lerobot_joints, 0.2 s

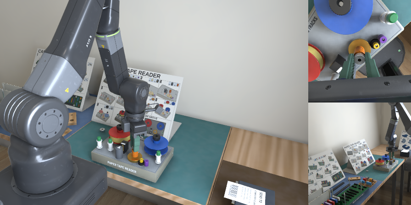R joints 7 45 119 1 16 33, 369 -105 843, 0 1 -100, -67 -75 0, 21. Torso joints 510. Base. Camera -298 -470 1389, 82 36 -43, 42 -91 4
{"j1.pos": 7.4, "j2.pos": 45.5, "j3.pos": 118.8, "j4.pos": 1.0, "j5.pos": 15.8, "j6.pos": 33.3, "grip.pos": 19, "t1.pos": 510.0, "forward.pos": 0.0, "left.pos": 0.0, "turn_left.pos": 0.0}

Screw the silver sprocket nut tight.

{"j1.pos": 7.6, "j2.pos": 45.4, "j3.pos": 118.8, "j4.pos": 1.1, "j5.pos": 16.0, "j6.pos": 38.6, "grip.pos": 0, "t1.pos": 510.0, "forward.pos": 0.0, "left.pos": 0.2, "turn_left.pos": 0.0}
